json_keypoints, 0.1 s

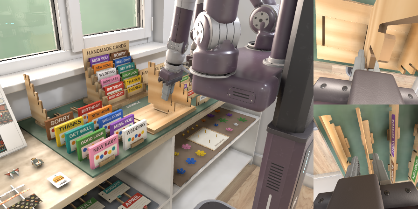R 361 -215 853, 0 -4 -100, 100 0 0, 30. L 328 57 863, 21 0 -98, 0 -100 0, 10. Base. Camera -298 857 1289, 59 -69 -42, -76 -65 1
{"right": {"points": [361.3, -210.8, 972.9, 335.9, -215.4, 853.1, 386.1, -215.4, 853.0]}, "left": {"points": [303.4, 56.9, 980.3, 328.3, 42.2, 863.0, 328.2, 71.7, 862.9]}, "base": [0.0, 0.0, 0.000]}

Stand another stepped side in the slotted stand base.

{"right": {"points": [361.4, -210.8, 973.0, 335.9, -215.5, 853.1, 386.1, -215.5, 853.0]}, "left": {"points": [303.3, 57.7, 976.6, 328.3, 47.7, 859.3, 328.2, 67.7, 859.3]}, "base": [-0.1, 0.1, 0.000]}
